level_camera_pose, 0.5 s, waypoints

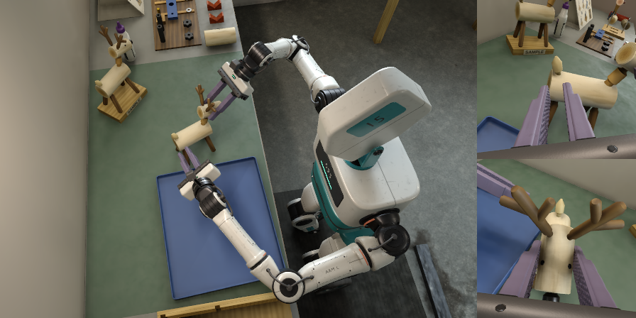R -118 1117 748, -67 60 -43, -54 0 84, 43. L -192 1150 602, -41 37 84, 75 -38 53, 19. Base. Camera 1324, -1 89 45, 100 1 0
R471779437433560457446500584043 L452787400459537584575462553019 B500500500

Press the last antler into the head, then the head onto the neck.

R470784436436563457445501584033 L452788401460538583575461554020
